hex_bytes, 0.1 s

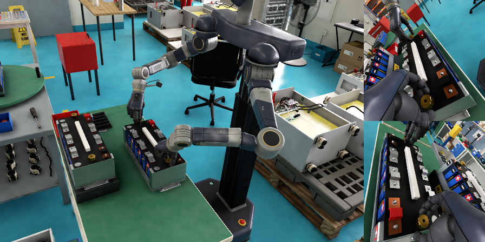R -170 825 1241, 2 100 -1, -13 -1 -99, 33, tips 15 23 124, 24 71 126, 6 70 125, -10 40 65, -22 40 59. L -11 825 940, 0 100 -1, 55 -1 -84, 32, tips 15 -23 124, 23 -70 125, 6 -71 125, -10 -41 64, -22 -39 59. Base. Camera 962, 3 55 83, 100 -6 0

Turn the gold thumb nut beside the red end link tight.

7FF8027F87F67E75B7A758008008008008008008008008008008008008008008007FF80580B7F78025D1AA7800800800800800800800800800800800800800800800800800800
